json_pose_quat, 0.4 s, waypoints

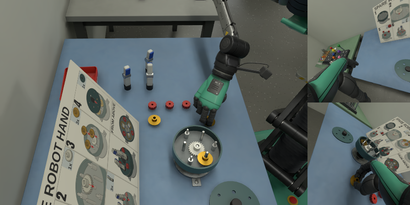R 400 -223 27, 0 0 -100, 96 27 0, 8, tips 16 36 124, 24 61 125, 6 56 125, -10 40 62, -21 39 56. L 543 178 241, 0 0 -100, -100 0 0, 96, tips 15 12 123, 21 -106 124, 4 -106 125, -12 -107 122, -28 -104 102. Base. Camera 849 8 686, -42 -46 -78, -75 66 2
{"right": {"position": [0.400, -0.223, 0.027], "rotation": [0.000, -0.605, -0.796, 0.002], "gripper": 0.008, "thumb": [0.016, 0.036, 0.124], "index": [0.024, 0.061, 0.125], "middle": [0.006, 0.056, 0.125], "ring": [-0.010, 0.040, 0.062], "little": [-0.021, 0.039, 0.056]}, "left": {"position": [0.543, 0.178, 0.241], "rotation": [0.000, 0.707, -0.707, 0.000], "gripper": 0.096, "thumb": [0.015, 0.012, 0.123], "index": [0.021, -0.106, 0.124], "middle": [0.004, -0.106, 0.125], "ring": [-0.012, -0.107, 0.122], "little": [-0.028, -0.104, 0.102]}, "base": [0.000, 0.000, 0.000]}

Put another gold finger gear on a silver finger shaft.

{"right": {"position": [0.405, -0.222, 0.093], "rotation": [0.000, -0.598, -0.802, 0.001], "gripper": 0.000, "thumb": [0.015, 0.043, 0.122], "index": [0.023, 0.057, 0.124], "middle": [0.006, 0.053, 0.123], "ring": [-0.010, 0.041, 0.058], "little": [-0.021, 0.040, 0.053]}, "left": {"position": [0.542, 0.178, 0.242]}}
